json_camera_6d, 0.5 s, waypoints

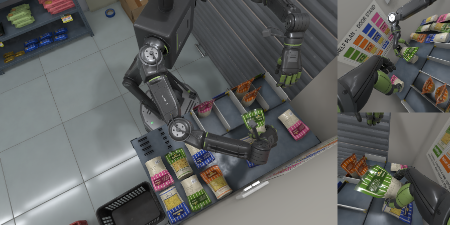R 393 84 1040, -11 -7 99, 94 -32 8, 60, tips 15 9 124, 24 84 126, 7 85 126, -10 41 64, -22 39 58. L 454 -143 978, 7 43 90, 2 -90 43, 45, tips 15 -16 124, 21 -77 126, 4 -77 126, -13 -77 122, -28 -80 109. Base. Camera 1170, -4 -39 -92
{"right": {"position": [0.393, 0.084, 1.040], "rotation": [-0.310, -0.945, -0.102, 0.945, -0.318, 0.080], "gripper": 0.060, "thumb": [0.015, 0.009, 0.124], "index": [0.024, 0.084, 0.126], "middle": [0.007, 0.085, 0.126], "ring": [-0.010, 0.041, 0.064], "little": [-0.022, 0.039, 0.058]}, "left": {"position": [0.454, -0.143, 0.978], "rotation": [-0.998, 0.008, 0.069, 0.022, -0.905, 0.426], "gripper": 0.045, "thumb": [0.015, -0.016, 0.124], "index": [0.021, -0.077, 0.126], "middle": [0.004, -0.077, 0.126], "ring": [-0.013, -0.077, 0.122], "little": [-0.028, -0.080, 0.109]}, "base": [0.000, 0.000, 0.000]}

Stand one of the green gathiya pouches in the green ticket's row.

{"right": {"position": [0.452, -0.021, 1.049], "rotation": [-0.118, -0.808, -0.578, 0.988, -0.152, 0.010], "gripper": 0.059, "thumb": [0.015, 0.010, 0.125], "index": [0.024, 0.084, 0.126], "middle": [0.007, 0.084, 0.126], "ring": [-0.010, 0.040, 0.065], "little": [-0.021, 0.039, 0.058]}, "left": {"position": [0.477, -0.134, 0.958], "rotation": [-0.992, -0.071, 0.109, 0.112, -0.891, 0.441], "gripper": 0.046, "thumb": [0.015, -0.016, 0.125], "index": [0.021, -0.079, 0.125], "middle": [0.004, -0.077, 0.126], "ring": [-0.012, -0.077, 0.122], "little": [-0.028, -0.080, 0.109]}, "base": [0.000, 0.000, 0.000]}
